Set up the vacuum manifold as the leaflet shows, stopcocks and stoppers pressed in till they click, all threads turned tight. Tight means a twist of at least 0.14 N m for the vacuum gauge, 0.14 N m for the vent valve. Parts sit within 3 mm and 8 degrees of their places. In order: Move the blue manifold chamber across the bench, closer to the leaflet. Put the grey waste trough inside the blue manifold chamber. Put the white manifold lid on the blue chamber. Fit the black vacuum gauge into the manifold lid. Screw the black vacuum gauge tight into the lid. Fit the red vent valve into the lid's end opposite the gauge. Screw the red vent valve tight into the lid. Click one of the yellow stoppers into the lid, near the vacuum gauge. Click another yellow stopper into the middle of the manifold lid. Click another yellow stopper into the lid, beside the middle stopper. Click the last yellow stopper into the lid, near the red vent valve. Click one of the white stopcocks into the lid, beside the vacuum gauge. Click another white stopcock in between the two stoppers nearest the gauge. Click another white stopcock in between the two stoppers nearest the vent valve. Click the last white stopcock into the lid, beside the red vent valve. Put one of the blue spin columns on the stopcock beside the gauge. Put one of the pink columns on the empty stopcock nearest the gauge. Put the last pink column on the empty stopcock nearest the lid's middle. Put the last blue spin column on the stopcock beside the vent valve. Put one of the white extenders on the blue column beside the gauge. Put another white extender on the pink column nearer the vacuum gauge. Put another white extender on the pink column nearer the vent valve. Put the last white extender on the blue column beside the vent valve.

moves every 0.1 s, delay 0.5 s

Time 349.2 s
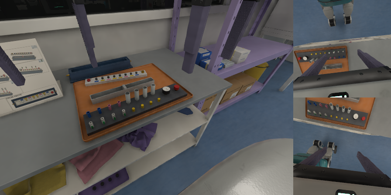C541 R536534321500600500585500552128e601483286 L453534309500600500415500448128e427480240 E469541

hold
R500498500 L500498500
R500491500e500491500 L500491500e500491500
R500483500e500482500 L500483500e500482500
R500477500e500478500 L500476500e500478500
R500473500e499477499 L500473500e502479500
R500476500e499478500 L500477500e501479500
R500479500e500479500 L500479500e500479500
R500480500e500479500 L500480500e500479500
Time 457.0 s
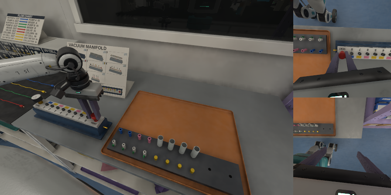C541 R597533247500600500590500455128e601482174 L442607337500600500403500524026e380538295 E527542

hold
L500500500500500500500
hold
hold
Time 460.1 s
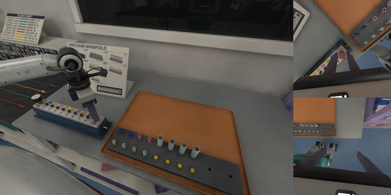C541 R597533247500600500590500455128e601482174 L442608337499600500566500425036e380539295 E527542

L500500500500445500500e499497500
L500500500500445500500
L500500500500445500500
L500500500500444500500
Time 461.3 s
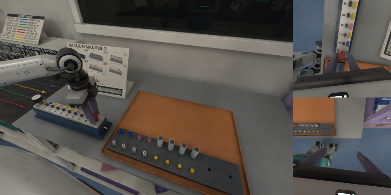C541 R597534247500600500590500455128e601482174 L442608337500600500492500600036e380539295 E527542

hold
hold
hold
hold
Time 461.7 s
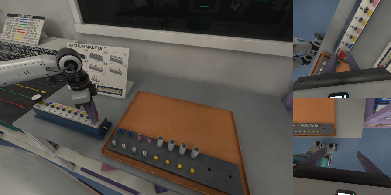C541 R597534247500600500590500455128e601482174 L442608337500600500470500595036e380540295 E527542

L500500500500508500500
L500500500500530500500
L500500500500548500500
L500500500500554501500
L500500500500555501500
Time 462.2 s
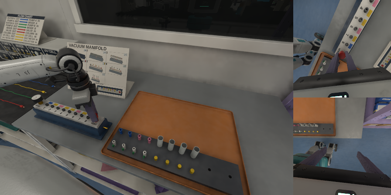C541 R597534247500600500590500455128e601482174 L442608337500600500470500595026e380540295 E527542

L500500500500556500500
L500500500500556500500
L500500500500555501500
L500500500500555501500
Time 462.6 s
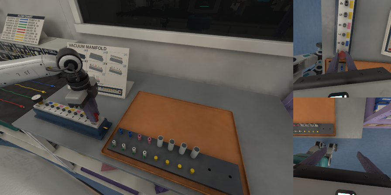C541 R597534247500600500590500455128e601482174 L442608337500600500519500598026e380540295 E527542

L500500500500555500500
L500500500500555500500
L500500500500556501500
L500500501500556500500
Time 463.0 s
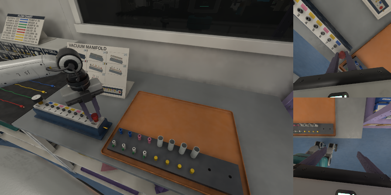C541 R597534247500600500590500455128e601482174 L442608337500600500586500551026e380540295 E527542

L500500501501555500500e499498501
L500500500501555500500
L500500500500555500500
L500500500500556500500
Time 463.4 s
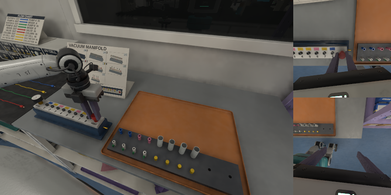C541 R597534247500600500590500455128e601482174 L442608337500600500596500472026e380540295 E527542

L500500500500556500500
L500500500501555500500
L500500500500555500500
L500500500500555500500
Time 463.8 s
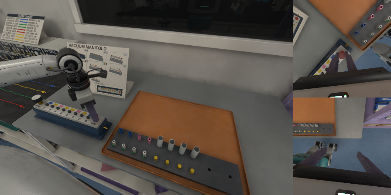C541 R597534247500600500590500455128e602482174 L442608337500600500544500410026e380540295 E527542

L500500500500556500500
L500500500500556500500
L500500500500555500500
L500500500500555500500
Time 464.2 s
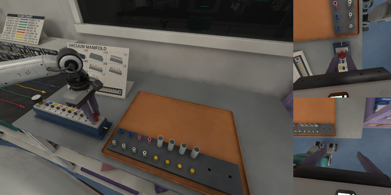C541 R597534247500600500590500455128e601482174 L442608337500600500463500407026e380540295 E527542

Re500501500 L500500500500555500500e499496499
L500500500500555500500
L500500500500556500500
L500500500500547500500
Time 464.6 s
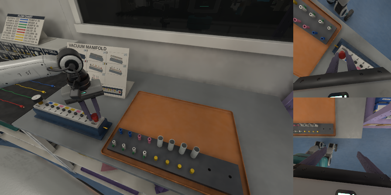C541 R597534247500600500590500455128e601482174 L442608337499600500406499466026e380540295 E527542

L500500500500525500500
L500500500500508500500
hold
hold
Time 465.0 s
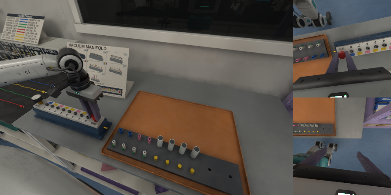C541 R597534247500600500590500455128e601482174 L442608337500600500411500546026e380539295 E527542

L500500500500500500510
hold
hold
hold
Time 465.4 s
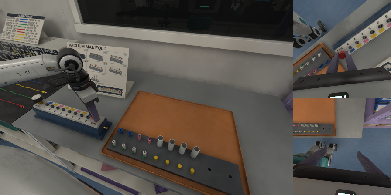C541 R597534247500600500590500455128e601482174 L442608337500600500431500573026e380539295 E527542

L500500500500491500500
L500500500500470500500
L500500500500452500500
L500500500500445500500
L500500500500445500500
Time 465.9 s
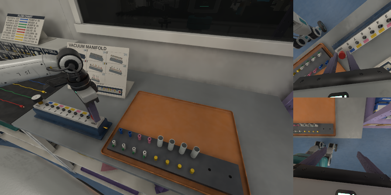C541 R597534247500600500590500455128e602482174 L442608337500600500431500573036e380539295 E527542

L500500500500445499500
L500500500500445499500
L500500499500445500500
L500500500500444500500
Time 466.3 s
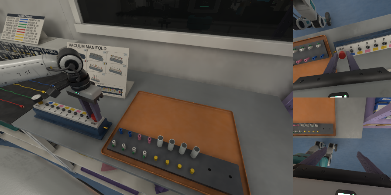C541 R597534247500600500590500455128e602482174 L442608337499600500405499530036e380539295 E527542

L500500500500444500500
L500500500500445500500
L500500500500445500500
L500500500500445500500
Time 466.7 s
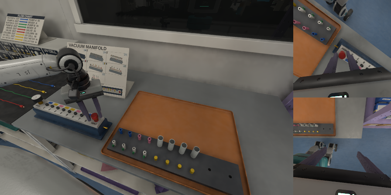C541 R597534247500600500590500455128e602482174 L442608337500600500413500450036e380539295 E527542

L500500500500445500500
L500500500500445500500
L500500500501445500500
L500500500501445500500
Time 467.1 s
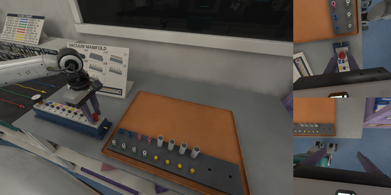C541 R597534247500600500590500455128e602482174 L442608337499600500479500402036e380540295 E527542

L500500500500444499500
L500500500500444499500
Re500501500 L500500500500445500500e500496500
L500500500500445500500
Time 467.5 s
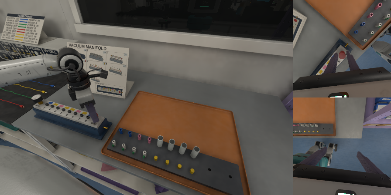C541 R597534247500600500590500455128e602482174 L442608337499600500558500418036e380540295 E527542

L500499501500443500500
L500501499500444500500
L500501500500445500500
L500500500500445500500
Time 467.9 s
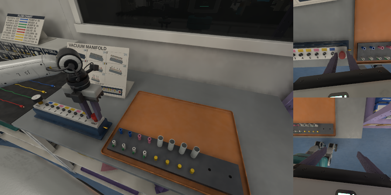C541 R597534247500600500590500455128e602482174 L442608337500600500599500488036e380540295 E527542

L500500500500445500500
L500500500500445500500
L500500500500445500500
L500500500500453500500
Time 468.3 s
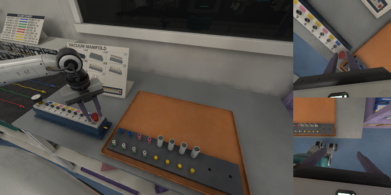C541 R597534247500600500590500455128e602482174 L442608337500600500576500565036e380539295 E527542

L500500500500474500500
hold
hold
L500500500500501500464
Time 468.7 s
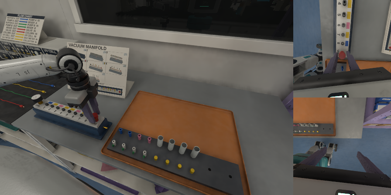C541 R597534247500600500590500455128e601482174 L442608337500600500503500600036e380539295 E527542

hold
hold
hold
hold
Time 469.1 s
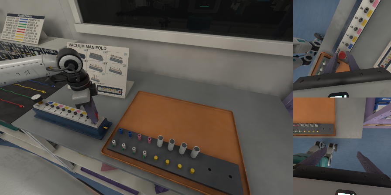C541 R597534247500600500590500455128e601482174 L442608337500600500470499595036e380539295 E527542

hold
L500500500500508500500
L500500500500529500500
L500500500500548500500
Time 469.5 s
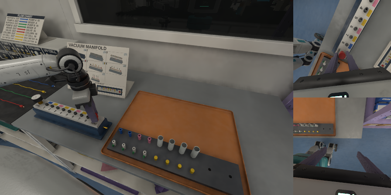C541 R597534247500600500590500455128e601482174 L442608337500600500470499595027e380539295 E527542

L500500500500555500500
L500500500500555500500
L500500500500555500500
L500500500500555500500
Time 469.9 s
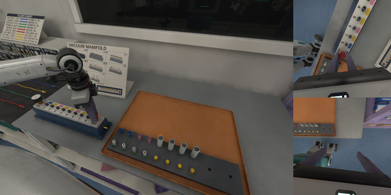C541 R597534247500600500590500455128e601482174 L442608337500600500480500598027e380539295 E527542

L500500500500555501500
L500500500500556501500
L500500500500556501500
L500500500500555501500
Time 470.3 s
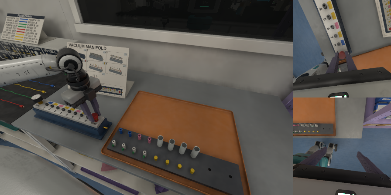C541 R597534247500600500590500455128e601482174 L442608337500600500558500582027e380539295 E527542

L500500500500555501500
L500500500500556501500
L500500500500556500500
L500500500500555500500
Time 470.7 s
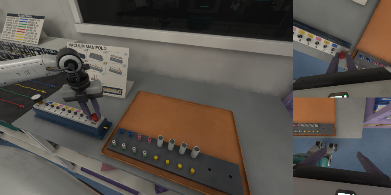C541 R597534247500600500590500455128e602482174 L442608337500600500599500512027e380539295 E527542

L500500500501555501500
L500500500501555500500e499497501
L500500500500556500500
L500500500500556501500
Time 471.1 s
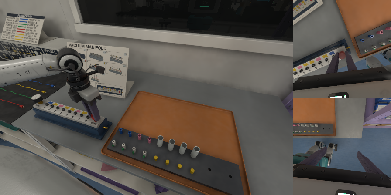C541 R597534247500600500590500455128e602482174 L442608337500600500576500435027e380540295 E527542

L500500500500555500500
L500500500501555500500
L500500500501555500500
L500500500500555500500
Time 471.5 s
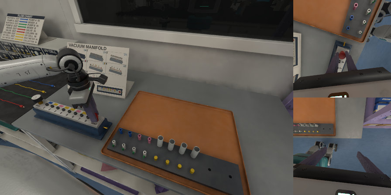C541 R597534247500600500590500455128e602482174 L442609337500600500503500400027e380540295 E527542

L500500500500556500500
L500500500500556500500
L500500500500555500500
L500500500500555500500
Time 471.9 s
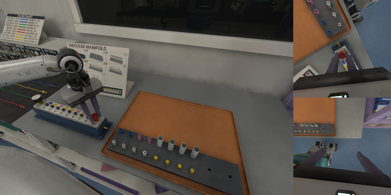C541 R597534247500600500590500455128e602482174 L442609337500600500428500430027e380540295 E527542

L500500500500556500500
L500500500500547500500
L500500500500525500500
hold
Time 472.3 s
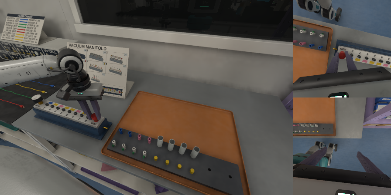C541 R597534247500600500590500455128e602482174 L442609337499600500400499507027e380540295 E527542

L500500500500501500500
hold
hold
L500500500500500500510
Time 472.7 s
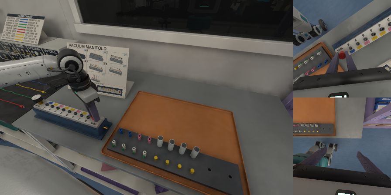C541 R597534247500600500590500455128e602482174 L442609337499600500430500571027e380540295 E527542

hold
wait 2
L500500500500492500500
L500500500500471500500
L500500500500454500500
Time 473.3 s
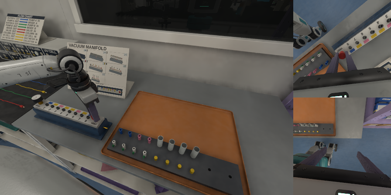C541 R597534247500600500590500455128e602482174 L442609337499600500431500573027e380540295 E527542

L500500500500448500500
L500500500500447499500
L500500500500447499500
L500500500500447500500
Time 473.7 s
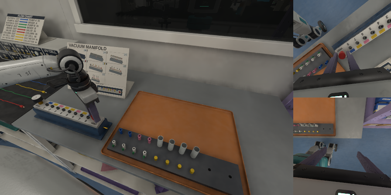C541 R597534247500600500590500455128e602482174 L442609337499600500428500569037e380540295 E527542

L500500500500447500500
L500500500500447500500
L500500500500448500500
L500500500500448500500
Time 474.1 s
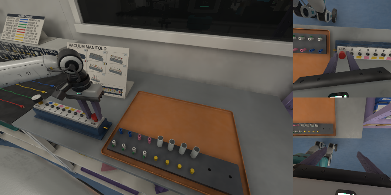C541 R597534247500600500590500455128e602482174 L442609337500600500400500503037e380540295 E527542

L500500500500447500500
L500500500500447500500
L500500500500447500500
L500500500500447500500
